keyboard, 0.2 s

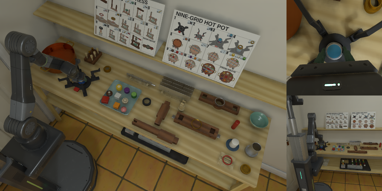R -440 1296 951, 6 94 34, 98 0 -18, 55. Base. Camera 1336, 0 85 53, 100 0 0

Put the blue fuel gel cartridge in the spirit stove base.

> f1 x10
